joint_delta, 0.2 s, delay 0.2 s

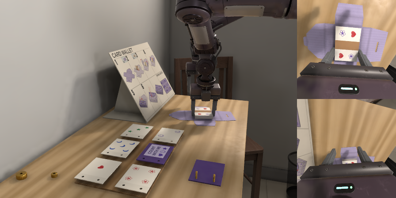R joints 99 -1 -126 60 -62 25 24, 580 -26 76, 0 0 -100, -76 -64 0, 67. L joints 92 31 -118 101 -51 -7 107, 476 87 21, 13 -16 -98, -77 -64 1, 69. Torso joints 732. Base. Camera -109 1010 406, 66 -69 -29, -72 -69 -1

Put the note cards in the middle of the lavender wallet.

R500506503505503497500445 L496499499498503497498494 B500500500
